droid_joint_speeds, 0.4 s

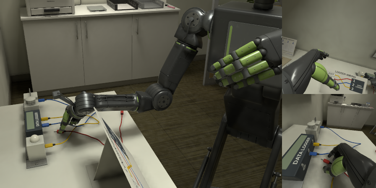R joints 23 12 29 75 -46 -86 117, 415 -599 33, 32 -39 -86, -78 -63 0, 21, tips 15 22 125, 15 72 125, 6 44 74, -10 40 66, -21 39 60. L joints 64 22 -15 105 62 -89 56, 528 73 492, 4 -76 -64, -98 9 -16, 96, tips 15 12 123, 21 -106 124, 4 -106 125, -13 -107 122, -28 -104 102. Torso joints 445. Base. Camera 1120 249 719, -75 -49 -45, -56 83 2

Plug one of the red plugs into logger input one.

[0.11, 0.02, 0.03, -0.17, -0.09, -0.07, 0.16, 0.76, 0.000, 0.000, 0.000, 0.001, 0.002, 0.003, 0.000, 0.000, 0.000, 0.000, 0.000, 0.000, 0.000, 0.000, 0.000, 0.00, 0.00, 0.00, 0.00, 0.00, 0.00, 0.00, 0.00, 0.000, 0.000, 0.000, 0.000, 0.000, 0.000, 0.000, 0.000, 0.000, 0.000, 0.000, 0.000, 0.000, 0.000, 0.000, 0.000, 0.000, 0.000, 0.000]
